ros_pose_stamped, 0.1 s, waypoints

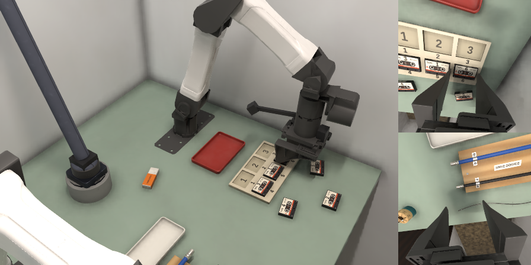R 397 -297 964, -6 -2 -100, -1 100 -2, 75. L 332 341 878, -1 1 -100, -3 100 1, 57. Camera 608 -419 1592, -44 63 -64, 82 57 -1
right_pose: {position: {x: 0.3973, y: -0.2966, z: 0.9641}, orientation: {x: 0.005, y: -1.000, z: 0.009, w: 0.028}}
right_gripper: {position: 0.0750}
left_pose: {position: {x: 0.3321, y: 0.3406, z: 0.8776}, orientation: {x: 0.017, y: -1.000, z: -0.005, w: 0.004}}
left_gripper: {position: 0.0570}

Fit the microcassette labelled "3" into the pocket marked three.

left_pose: {position: {x: 0.3328, y: 0.3350, z: 0.8829}, orientation: {x: 0.016, y: -1.000, z: -0.003, w: -0.004}}
